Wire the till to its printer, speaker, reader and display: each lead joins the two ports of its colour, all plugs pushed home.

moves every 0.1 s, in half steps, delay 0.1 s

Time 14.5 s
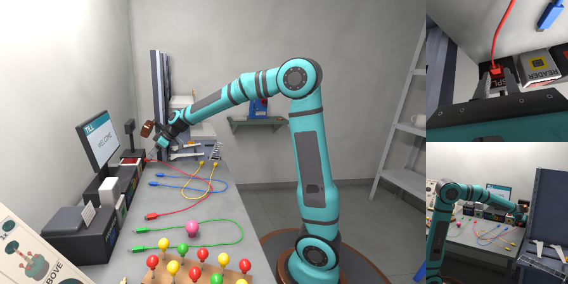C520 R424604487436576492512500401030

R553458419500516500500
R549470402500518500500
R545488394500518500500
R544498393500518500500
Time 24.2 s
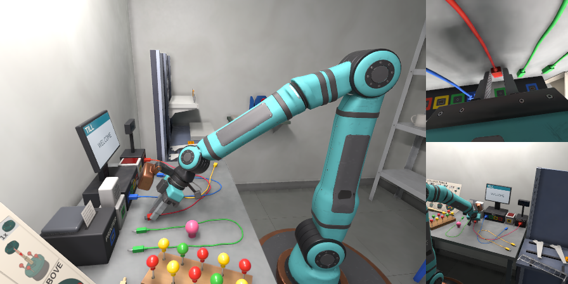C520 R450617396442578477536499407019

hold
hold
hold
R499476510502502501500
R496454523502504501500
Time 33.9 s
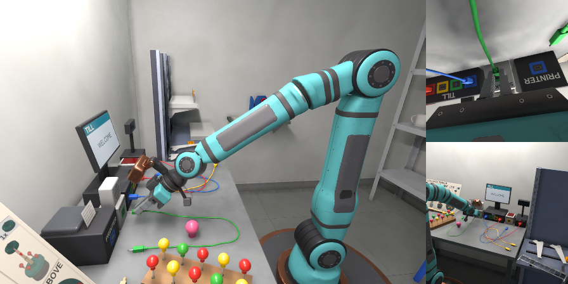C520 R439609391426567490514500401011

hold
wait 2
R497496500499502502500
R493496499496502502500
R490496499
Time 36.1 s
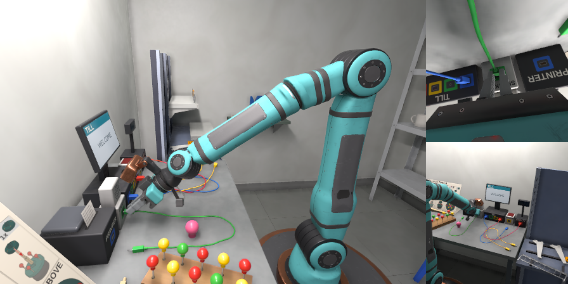C520 R434609391425565488514498401011

R475492495501502508500
R475492495499502510500
R475492495
hold
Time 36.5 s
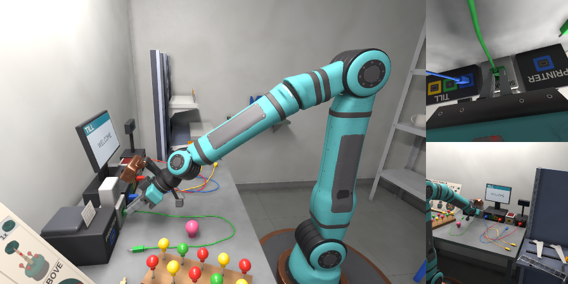C520 R433609391424564488514498401011

hold
hold
R485492495500500503500
R493494496501502498500
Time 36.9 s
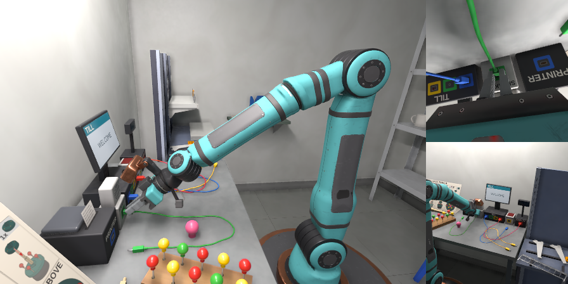C520 R433609391424563488514497401011

R497494497501502496500
R496494499501502498510
hold
hold
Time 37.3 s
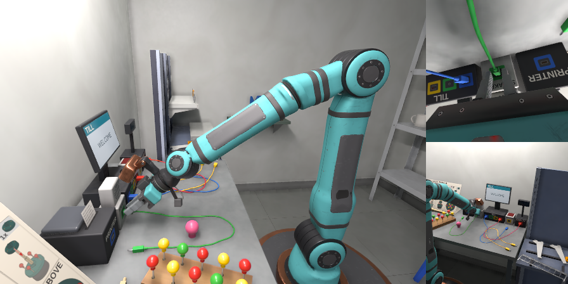C520 R432609391425565489513498401021

R517484499500500500500
R533472499
R546460492498500493500
R552458482497498485500
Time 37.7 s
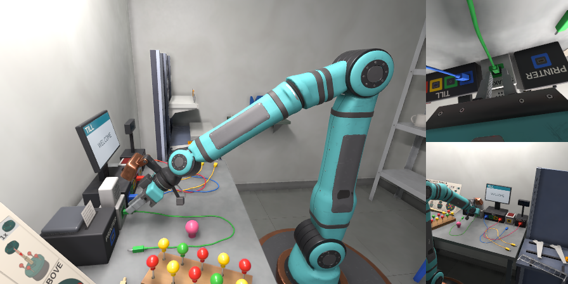C520 R436605390425565488513497401021

R550464456496498473500
R550474429494498466506
R545488413493500462500
R545504410493500462500
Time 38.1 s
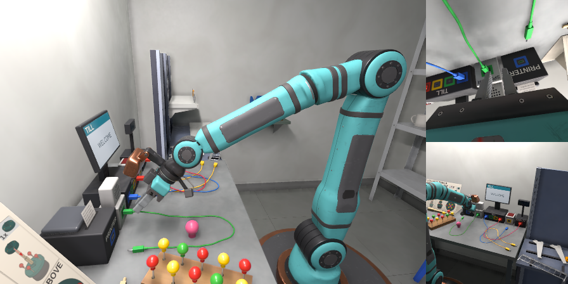C520 R445600380439578486513492401027

R539520420492500467500
R534532432493500471500
R526532448494500479500
R518530460496500486500
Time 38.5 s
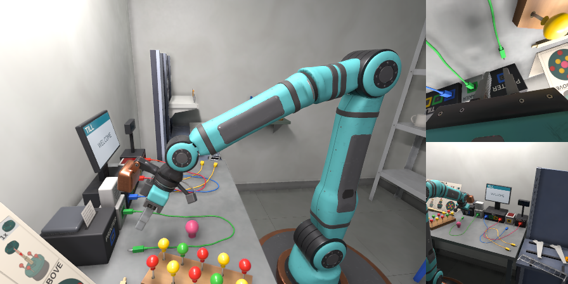C520 R451605367454587483510486402027

R512520476498500493500
hold
R503500497
hold
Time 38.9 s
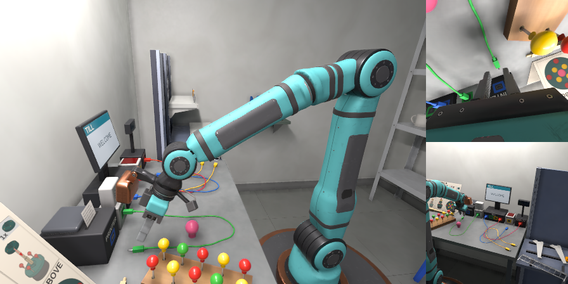C520 R452608364457588482510485402027

hold
R497514497
R493530496498498499500
R490540494
R490538494
R492528494
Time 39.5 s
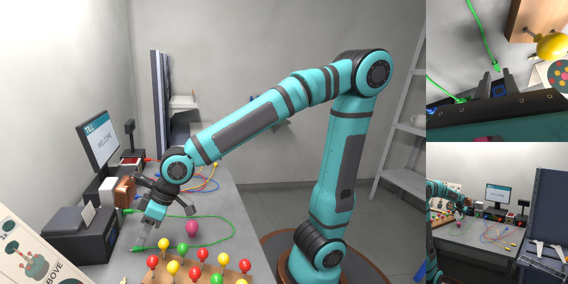C520 R451613363458589481510484402027

R495522496
hold
R501504498
hold
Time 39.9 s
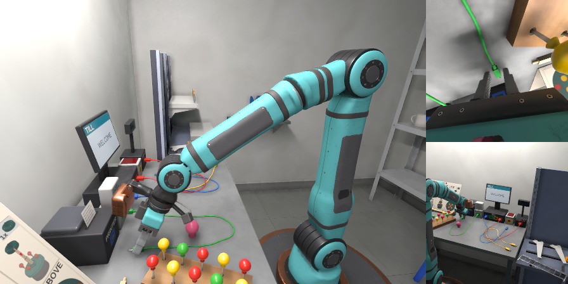C520 R450617362458589481510484402027

R503498500500500500473
hold
hold
hold
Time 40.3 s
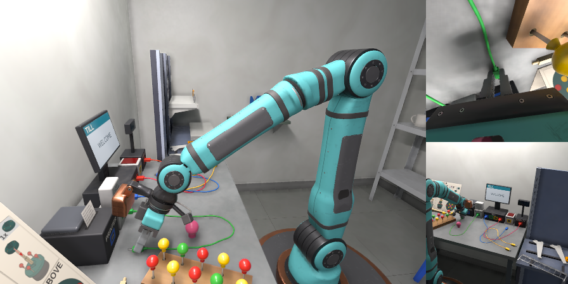C520 R450617362458589481510484402011

hold
hold
R517480501
R533460504
R554432507502500501500
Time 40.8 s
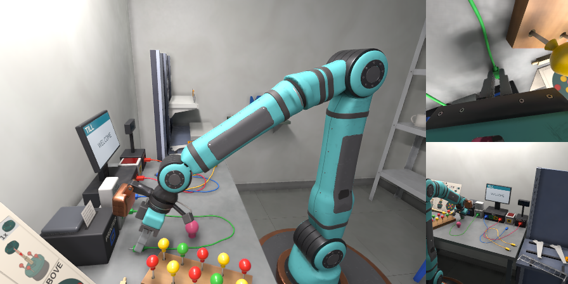C520 R452615362458589481510484402011

R568418510504500501500
R577408511
R579406515506498500500
R575408529506498500500
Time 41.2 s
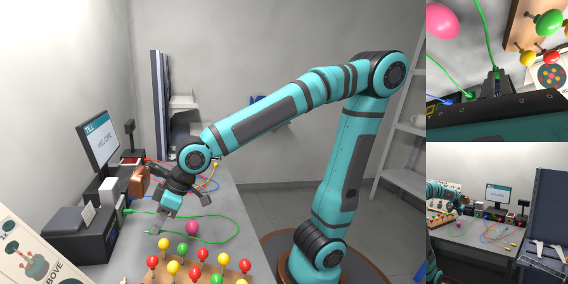C520 R465599364457589483511486401011

R565416553
R545436583504500501500
R523460606506500500500
R498484619
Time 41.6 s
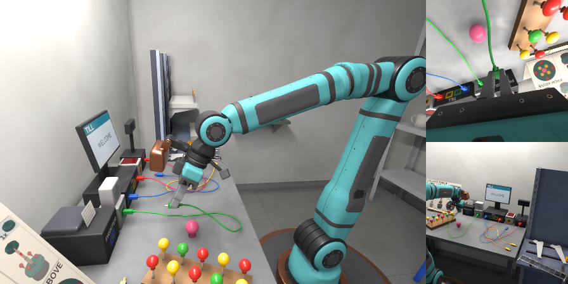C520 R474587377457589485511489401011

R484500623506500500500
R479506627507500501500
R479508627
R475510625507500501500
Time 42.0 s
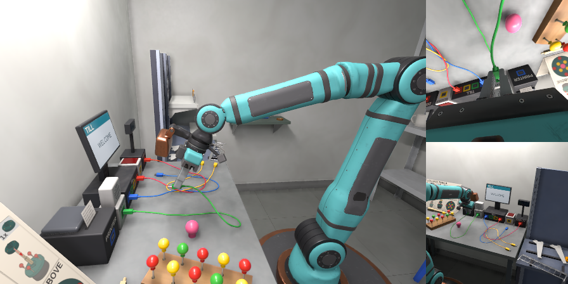C520 R471587399457590488512492401011

R466518621507500501500
R448528608507498501500
R429542589507500501500
R411554561507500501500
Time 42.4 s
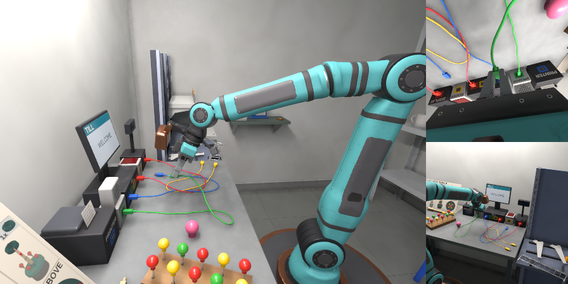C520 R463592419457590490513495401011

R403564533
R403562512506498502500
R412556501
R424544496
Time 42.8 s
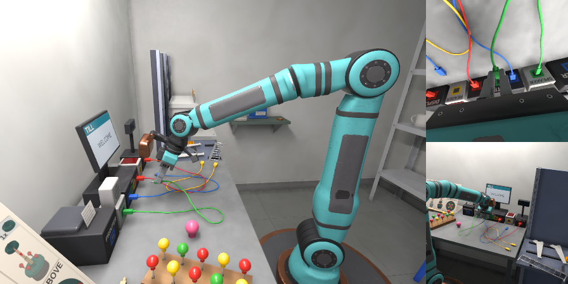C520 R445603423457590493513499401011

R436534495502500501500
R451524495
R464514496
R481504497
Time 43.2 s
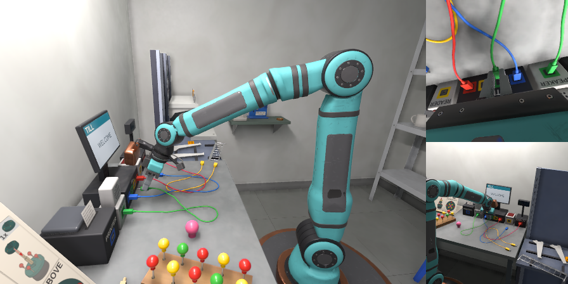C520 R435609423457590494513500401011

hold
hold
hold
R498498499503500503500
R494498498504500501500
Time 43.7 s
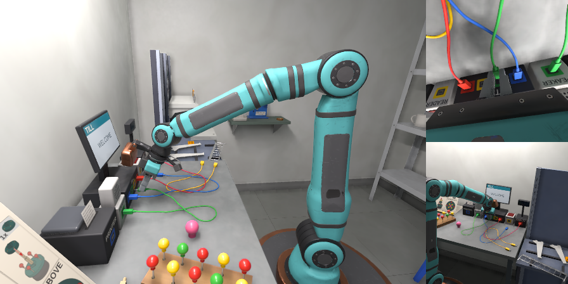C520 R434609423456590494513500401011

R490498497504500501500
R490496497
R488496498500500503500
R488494498499500504500
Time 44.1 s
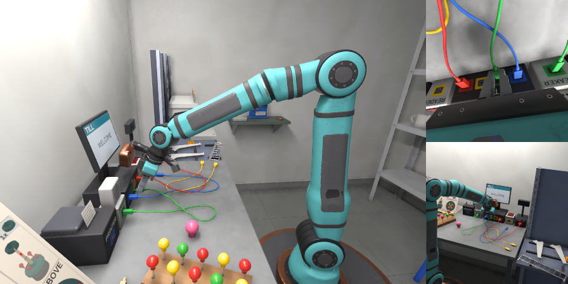C520 R432609422456590496513502401011

R488496498500500506500
R487494497499500507500
R483494496
R480494496499500507500
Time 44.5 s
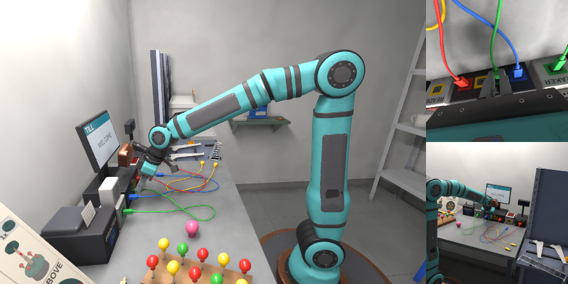C520 R430609422455589496513502401011

R480494496
R477494496
R474494496
R471494497
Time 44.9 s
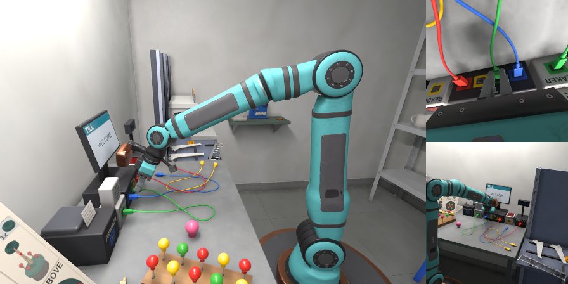C520 R430609422456590496513502401011

R471494497
hold
hold
hold
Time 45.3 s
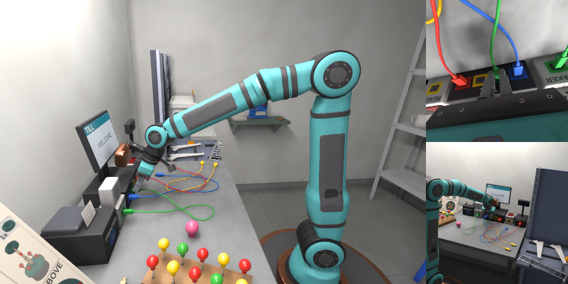C520 R429609422457590496513502401011

hold
R491494498499500507500
R500496500500500503500
R503496500
R501496498499500502510
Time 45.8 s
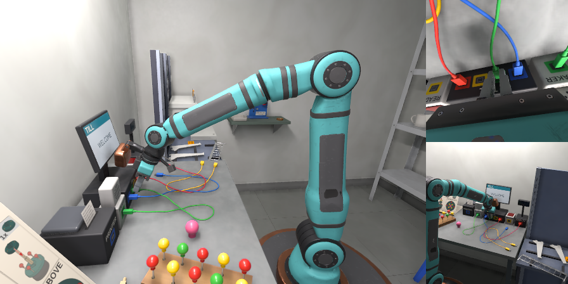C520 R429609422457590496513502401011

hold
R500496500
R504496501502500501500
R506492502
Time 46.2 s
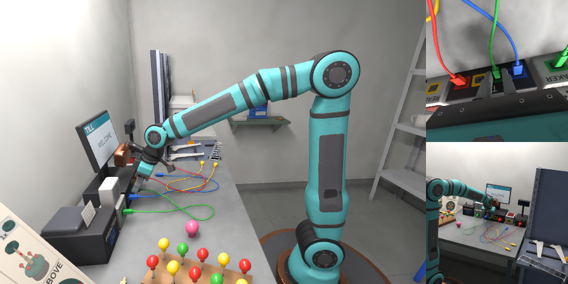C520 R428609422456590496513502401021

R516476509
R526458522499502504500
R538448554498506509500
R544454584497512516500
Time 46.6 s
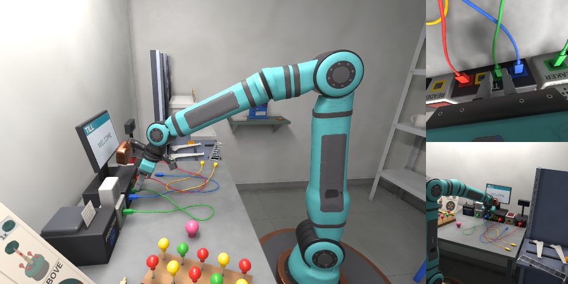C520 R431605424455589496512502401021

R543474610497514519500
R538490619497516519510
R534506621497514519500
R531516615500514518500
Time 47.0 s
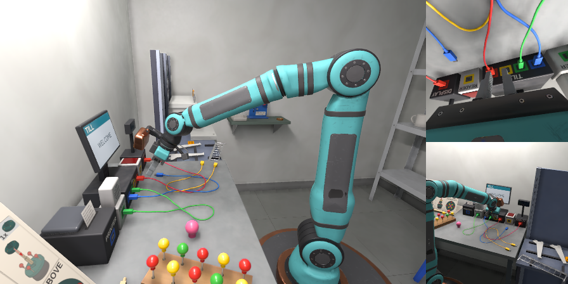C520 R438601444445584498504501400021

R527522601500512518500
R522526585501512514500
R518526565502508510500
R517522548500506506500
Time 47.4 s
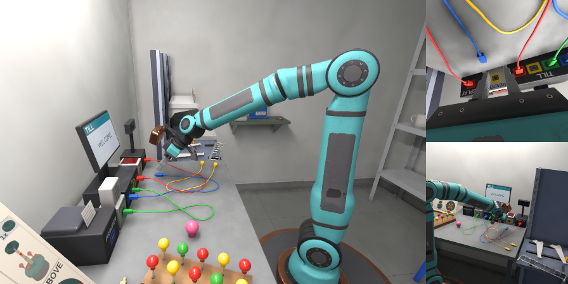C520 R443605462437578502496500400031

R511512528500502503500
hold
hold
hold
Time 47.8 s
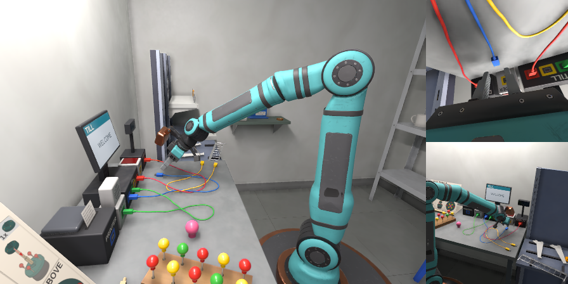C520 R444608467436576503495500400031

R494514500
R486530501
R480542502
R482538500
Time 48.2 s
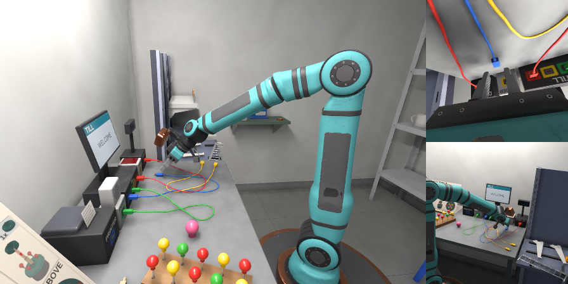C520 R442611467436576503495500400031

R487530500
R490522499
R494512500
hold
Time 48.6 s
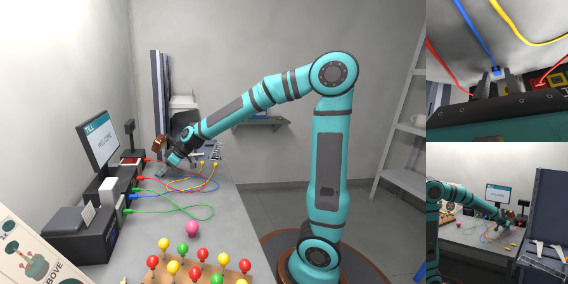C520 R440617467436577503495500400031

hold
R501496498501500498469
hold
hold
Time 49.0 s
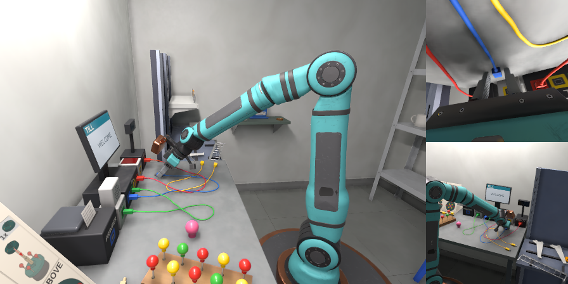C520 R439617467436577503495500400017

hold
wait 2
R505476488
R506454474499498502500
R508434447500496503500
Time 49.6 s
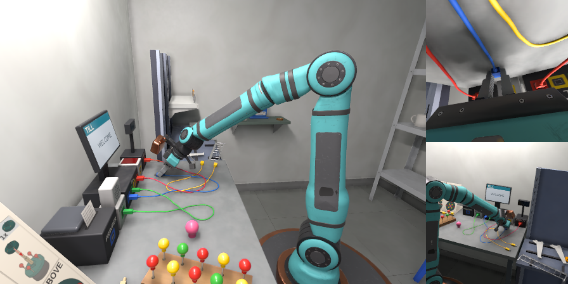C520 R439616466436577503495500400016

R509434424500494500500
R512448400500494500500
R513462385500494500500
R516480377499494502500
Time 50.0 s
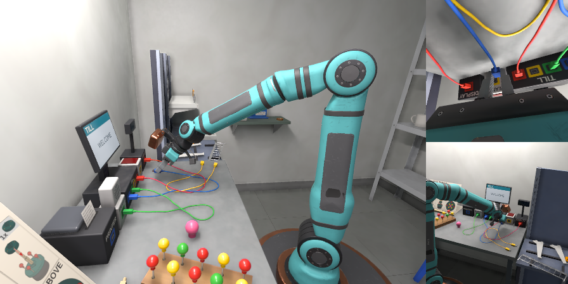C520 R441605452436577502498501400016

R514488375499494502500
R514494375500494500500
R515496374500492500500
R514494373498492499500
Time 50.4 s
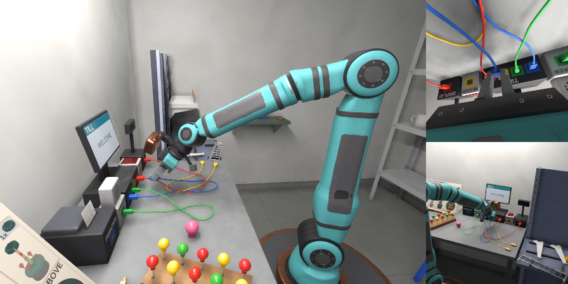C520 R443604429436577500501501400016

R515496374497492500500
R514496373497494500500
R515496374499494502500
R513496374500492500500
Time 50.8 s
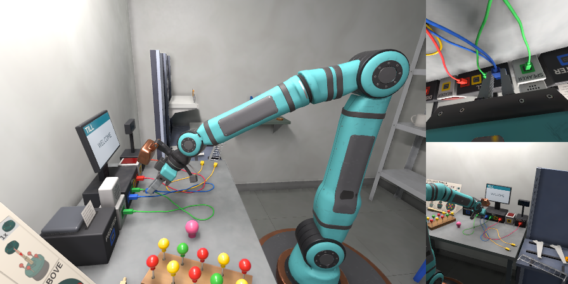C520 R445603406436577497505501400016

R513496374500492500500
R513498374498492499500
R511498376497494500500
R506504385497494500500
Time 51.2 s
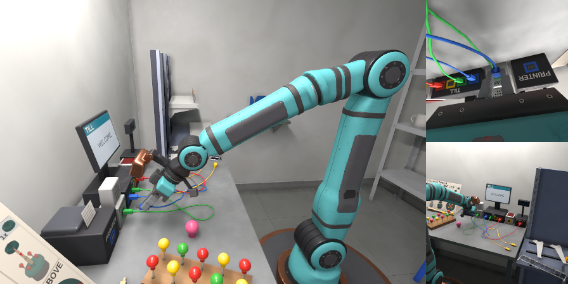C520 R447603384436577494510501400016

R496512397497494500500
R480524428
R467530459500496500500
R463526482
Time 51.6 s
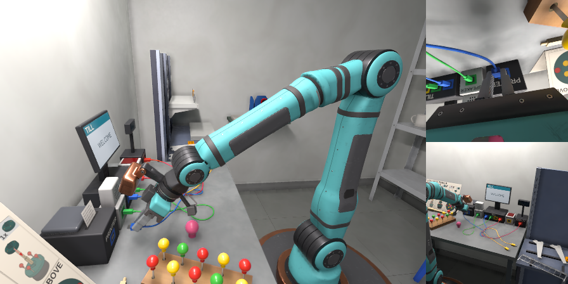C520 R446606367436577492513500401016

R468516491
R481506497
hold
hold
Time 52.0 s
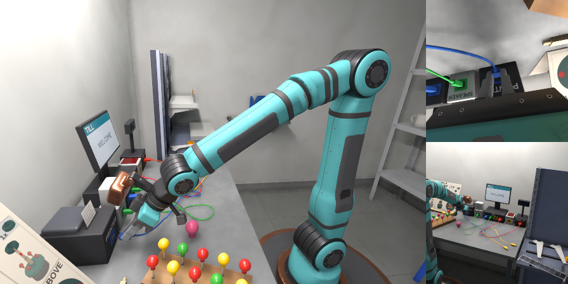C520 R440609365436577492514500401016

R502496501
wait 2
R497496500
R493496499498502499500
R490496499
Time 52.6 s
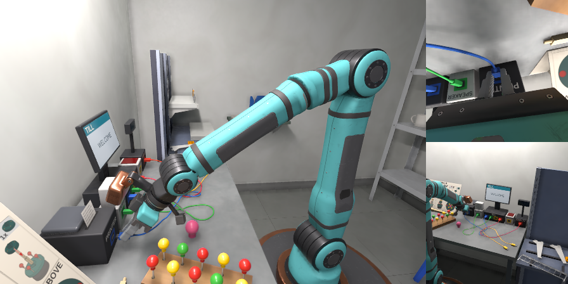C520 R440609365436577492513500401016

R488498498
R488498498
R487498500500500503500
R486496498500500506500
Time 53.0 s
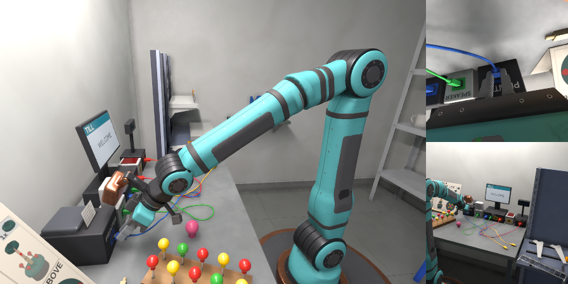C520 R438609365437577492513500401016

R481496497499500507500
R479494497498500509500
R476494498
R471494497
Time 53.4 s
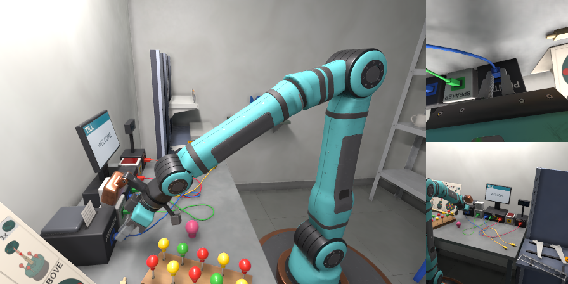C520 R437609365437577492513500401016

R469494497
R469494497
hold
hold
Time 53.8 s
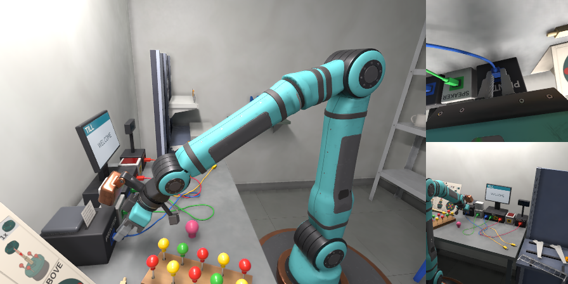C520 R436609365437577492513500401016

R487496500500500506500
R497496500500500503500
R499496502499500502500
R499496502499500502510
hold
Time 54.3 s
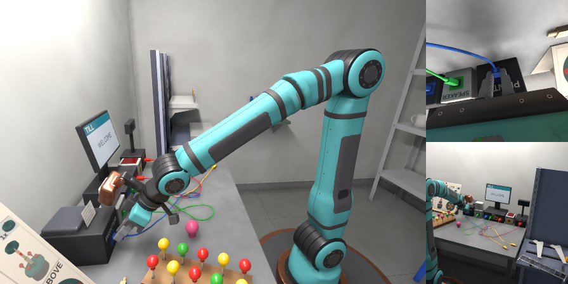C520 R436609365437578492513500401016

hold
hold
R506494502
R519478508
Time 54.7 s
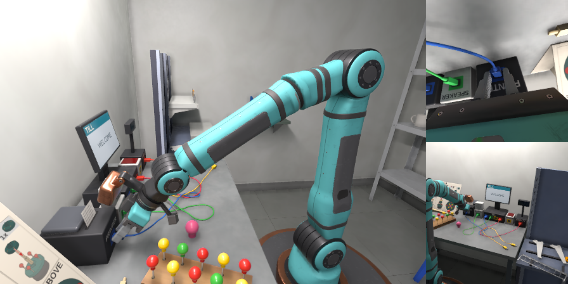C520 R436609365437577492513500401026

R533458520500504500500
R545440546500518500500
R548434570500532500500
R547436595500542500500
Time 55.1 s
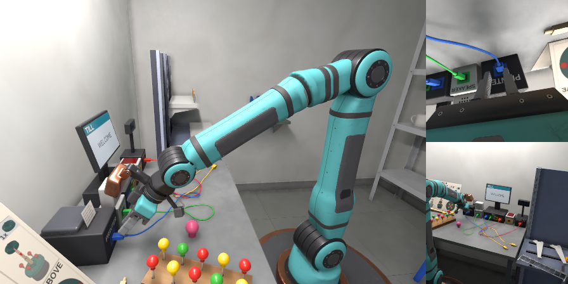C520 R441602370437577495507499400026

R544438611500546500505
R540442623500548500500
R540446626501550498500
R540454629501550498500
